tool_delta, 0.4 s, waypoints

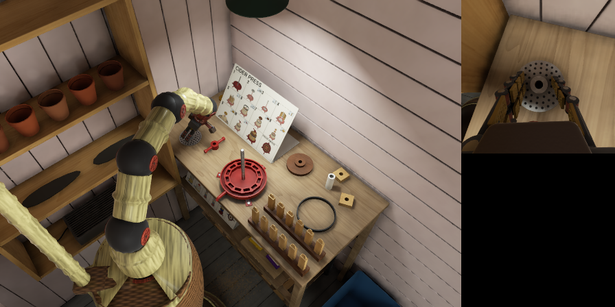R -273 1404 1222, -42 87 24, 52 1 85, 54. Base. Camera 1442, -4 79 61, 100 5 0

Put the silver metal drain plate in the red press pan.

R499500502499500501460
